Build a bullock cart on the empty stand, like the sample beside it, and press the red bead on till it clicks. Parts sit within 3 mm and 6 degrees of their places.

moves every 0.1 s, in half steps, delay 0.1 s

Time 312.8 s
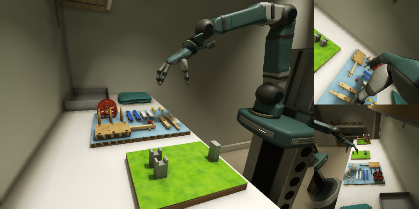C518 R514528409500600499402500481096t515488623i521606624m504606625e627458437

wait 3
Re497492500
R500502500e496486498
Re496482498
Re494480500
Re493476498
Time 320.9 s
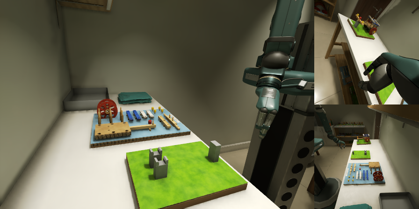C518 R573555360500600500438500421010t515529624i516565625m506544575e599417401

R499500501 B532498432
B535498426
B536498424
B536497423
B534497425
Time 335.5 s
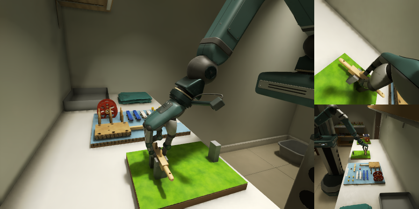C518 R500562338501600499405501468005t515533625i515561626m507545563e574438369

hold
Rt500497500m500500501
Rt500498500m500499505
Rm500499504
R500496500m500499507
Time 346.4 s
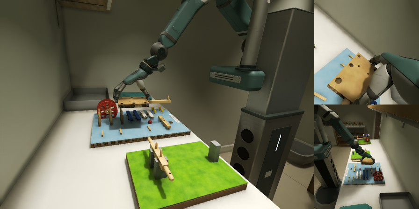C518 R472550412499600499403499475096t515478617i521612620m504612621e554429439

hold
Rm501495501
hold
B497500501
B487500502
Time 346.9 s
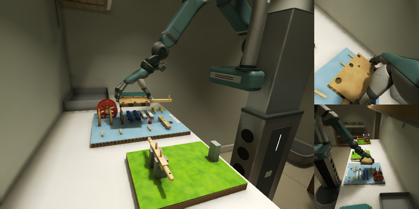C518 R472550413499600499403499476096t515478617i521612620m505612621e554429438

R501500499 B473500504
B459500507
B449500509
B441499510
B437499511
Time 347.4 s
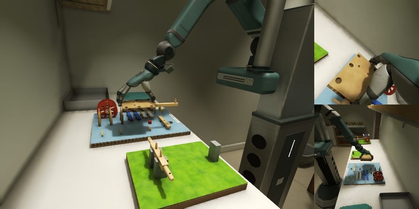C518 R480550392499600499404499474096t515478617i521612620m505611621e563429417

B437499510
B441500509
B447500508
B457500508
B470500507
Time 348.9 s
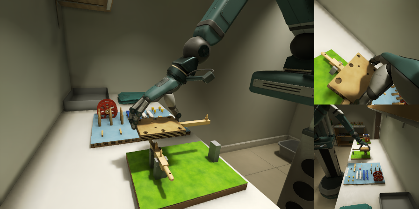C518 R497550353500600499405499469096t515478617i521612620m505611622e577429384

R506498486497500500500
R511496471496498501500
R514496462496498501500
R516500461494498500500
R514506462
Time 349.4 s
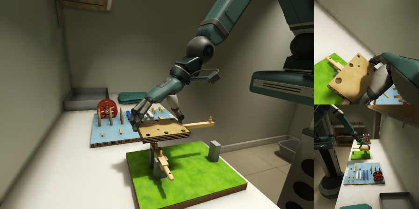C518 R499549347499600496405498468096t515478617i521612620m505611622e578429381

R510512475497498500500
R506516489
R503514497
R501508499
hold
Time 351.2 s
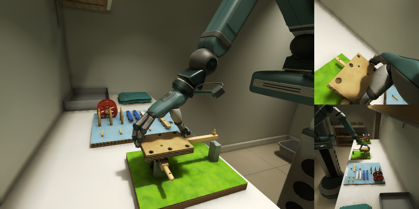C518 R501557343500600494405498468096t515478617i521612620m505611622e575434378

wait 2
R501506501
R501512501
R500514500
R500514500
R501510499i500492502
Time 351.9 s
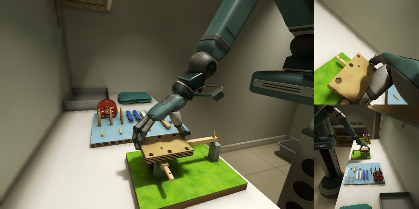C518 R501559343500600495405498468096t515478617i521612620m505611622e574435378

R501506501
R500502500
hold
hold
Rt500502502i500495502m500497501
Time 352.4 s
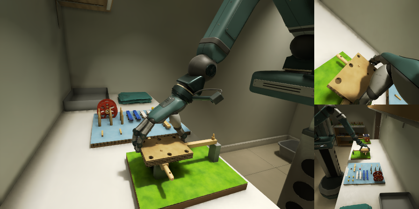C518 R501561343500600494405498468096t515478617i522611620m505611622e573436378

Rt500500501i500499500m500499500
Rt499500499i500502499m500502499
Rt505498498i500504498m500504498
Rt500495496i500505496m500507495
Rt499491494i500512492m500512491
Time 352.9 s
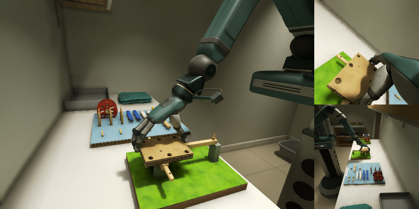C518 R501561343500600495405498468096t518475616i522614618m505614621e573436378

R501500501t497493494i499510493
Rt499497497i499506496
R500498500
R500492500t500501501
R499484499
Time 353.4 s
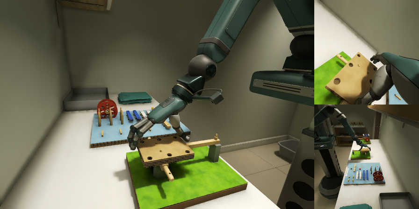C518 R501560343500600494405498468096t515468610i521624611m505625612e574436378

R492472491500498500500
R485464481501496501500
R473460468501494501500
R466460460503492500500
R468466462
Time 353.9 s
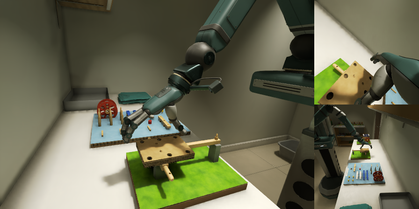C518 R497552338500600495406498465096t515468611i521624611m505625612e575434378

R476474468503494500500
R483480475
R488484484
R495492491500498500500
hold
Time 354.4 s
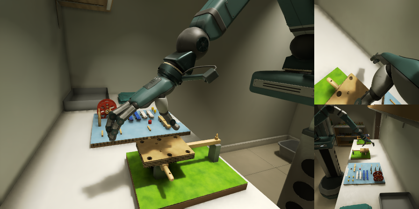C518 R491547331500600497408499461096t515468611i521624611m505625612e575435375

R500500500
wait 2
Rt500502502i499497503m499491503
Rt503508506i497491507m499460504
Rt499514509i495485510m500430484
Rt499516509i496484509m502434463
Rt500512507
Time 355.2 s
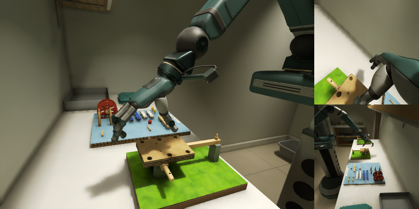C518 R491547331500600497408499461096t516476617i518616618m502582614e575435375

Rt503506503
Rt500503501m500498493
Rm500499494
hold
hold
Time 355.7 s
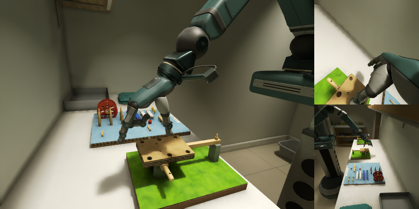C518 R491547331500600497408499461072t516488623i516605623m506544576e575435375

hold
hold
B501500500
B506500499
B516500496
B527500493
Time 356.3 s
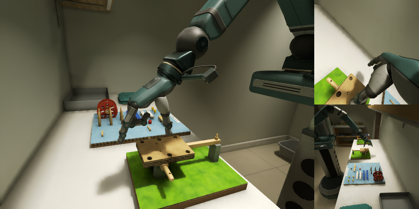C518 R491547332500600497408499461072t515488623i516605623m506544574e574435378

B538500490
B547499487
B554499485
B560499485
B565499486
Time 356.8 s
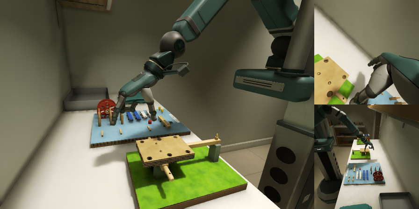C518 R478547360500600497407499464072t515488623i516605623m506544574e563435404

B569499484
B570499483
B569499483
B566499484
B563499485
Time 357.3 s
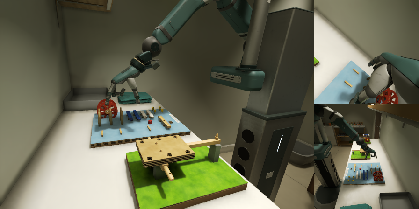C518 R463547398500600497405499470072t515488623i516605623m506544574e551435434

B557499487
B550499488
B541499491
B531500493
B520500497
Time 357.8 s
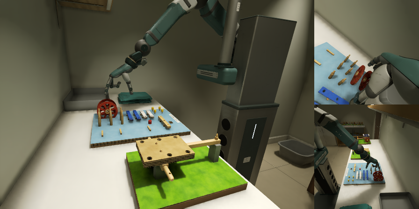C518 R452547433500600497403499474072t515488623i516605623m506544574e541435465

B509500498
hold
hold
hold
hold
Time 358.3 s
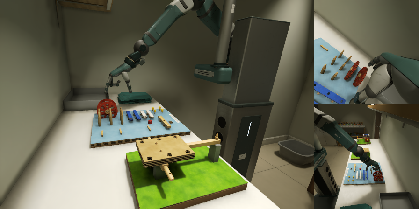C518 R450547439500600497403499475072t515488623i516605623m506544574e540435470

hold
hold
hold
R493498493500498500500
R485498484
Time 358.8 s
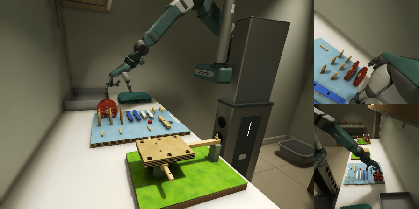C518 R450547439500600497403499475072t515488623i516605623m506544574e539436470

R473498473503494500500
R465498464503492500500
R459500458503492500500
R462506459503492500500
R474514472
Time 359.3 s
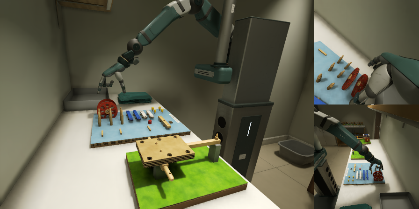C518 R442546432500600499405500470072t515488623i516605623m506544574e536442467

R489518488
R497514497
R501508499
hold
hold
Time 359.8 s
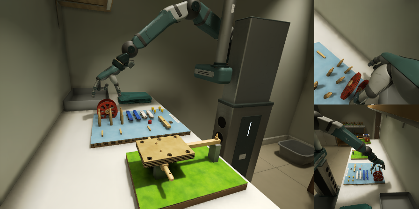C518 R439550428500600500405500468072t515488623i516605623m506544574e533447465

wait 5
R500500500
hold
R500508500
R500520500
R500538500
R500552500
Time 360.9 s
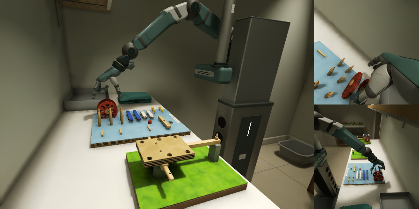C518 R439553428500600500405500468072t515488623i516605623m506544574e532450464

R500554500
R500542500500500500500
R500528500
R503518500
R500512500
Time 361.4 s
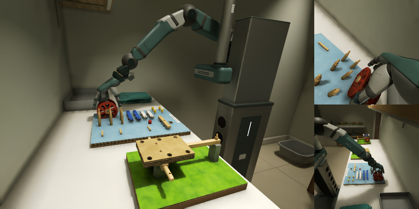C518 R439564428500600500405500468072t515488623i516605623m506544574e530456463

R500508500
R500504500
hold
hold
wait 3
Rt500510502i499488502
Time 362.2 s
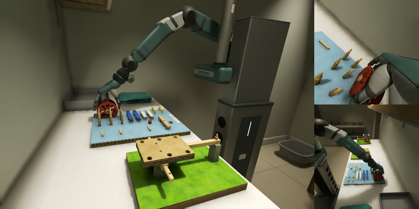C518 R439565428500600500405500468072t515488623i516605623m506544574e529457463

hold
Rt500509501i500490501
Rt500502501i500496501
Rt500507502i500493502m500499498
Rt500510502i500490502m500500497
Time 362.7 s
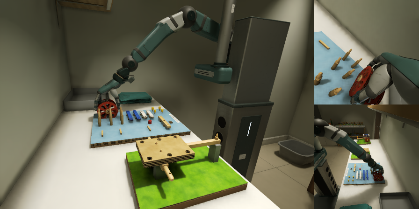C518 R439565428500600500405500468062t515494624i515597625m506544574e529457463

Rm500500497
R501496501m500500497
R500490500m500500497
R500480500m501500497
R503470500m501500497
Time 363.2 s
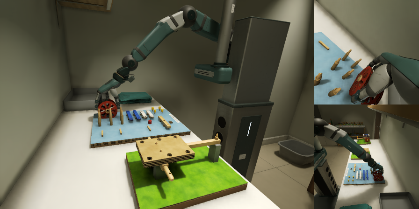C518 R439563428500600500405500468058t515496625i515595626m506544569e530456463

R508452503
R517438506m500500497
R533422513499502499500
R549416518m500500497
R550424516499502499500
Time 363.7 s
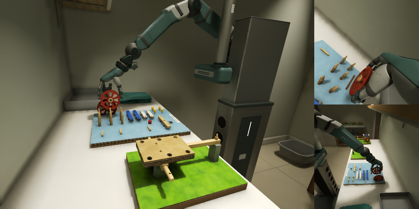C518 R444549430500600499405500469058t515497625i515595626m507544565e535445465

R542442513
R528464510m500501499
R517478506
hold
hold
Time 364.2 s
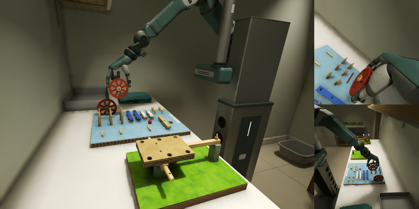C518 R452537433501600499405500469058t515497625i515594626m507545563e544431468

R500500500
hold
hold
B495500500
B487500501
B477500501
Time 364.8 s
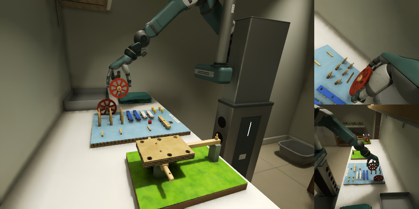C518 R452537432501600499405501469058t515497625i515594626m507545563e544431468

B469500502
B461500502
B453500503
B446500503
B441500504
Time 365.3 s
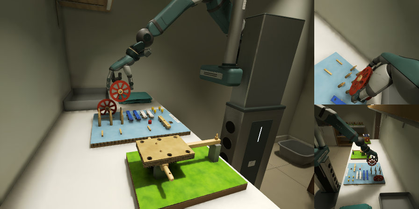C518 R459538412501600499405501469058t515497625i515594626m507545563e551431445

B436500504
B432500504
B430500504
B428500504
B427499504
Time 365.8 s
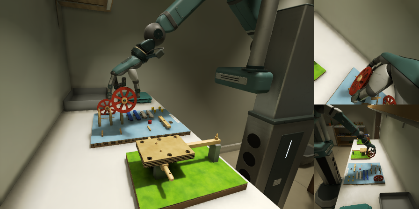C518 R470537376501600499406501467058t515497625i515594626m507545563e563431410

B428499504
B430500503
B433500502
B437500503
B442500504
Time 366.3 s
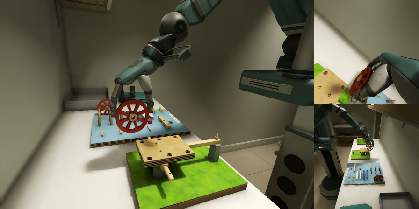C518 R482537343501600499406501466058t515497625i515594626m507545563e573431382

B448500503
B455500503
B463500502
B471500502
B480500502
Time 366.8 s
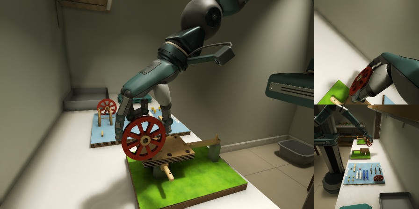C518 R491537317501600499406501465058t515497625i515594626m507545563e582431356

B489500501
hold
hold
hold
hold
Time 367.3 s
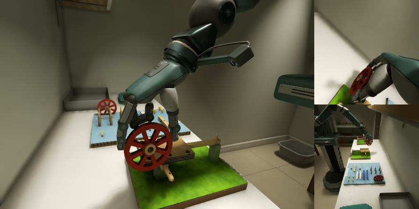C518 R493537311501600499406501465058t515497625i515594626m507545563e584431351

hold
hold
R507506502
R515514502
R527526505
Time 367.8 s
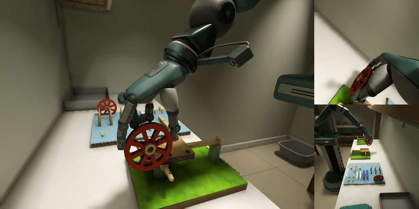C518 R494538311501600499406501465058t515497625i515594626m507545563e584431351

R536536507
R548552508499502499500
R551562508497502497500
R541562506499502499500
R527554505499502499500
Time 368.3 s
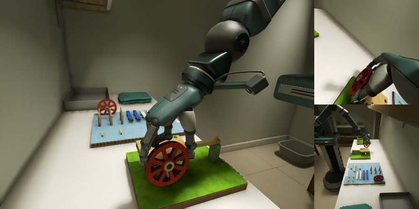C518 R505551313502600498406501466058t515497625i515594626m507545563e583432350

R514542503
R504528502
R500518500
R500510500
hold
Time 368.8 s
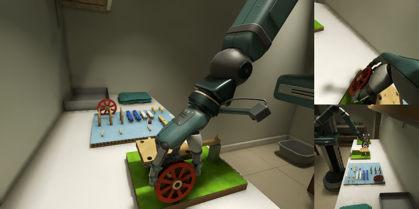C518 R507559314502600497406501466058t515497625i515594626m507545563e580436348

R500500500
hold
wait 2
R500502503499502501500
R498506504
R498506507
